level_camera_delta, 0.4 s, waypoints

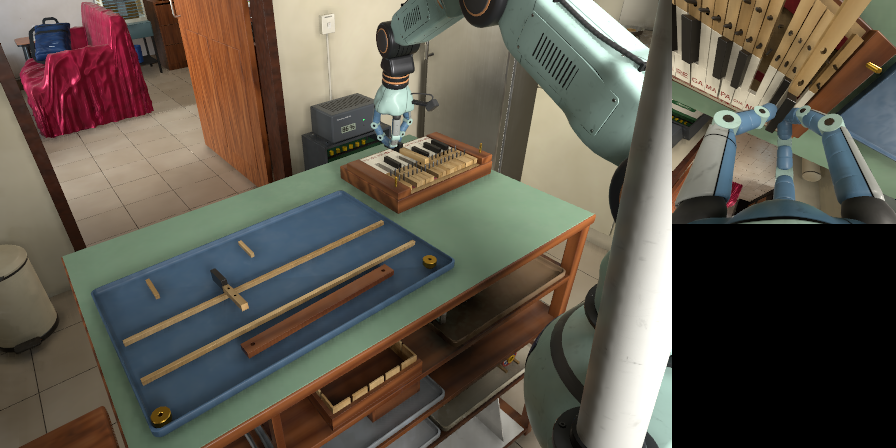R 110 474 1082, -3 99 15, -81 6 -58, 6, tips 0 -17 147, 6 5 144, -7 5 144. Base. Camera 1415, -3 55 84, 100 5 0

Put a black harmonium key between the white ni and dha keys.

R534520535502502500494t500517492i496487494m504489495 B500501500
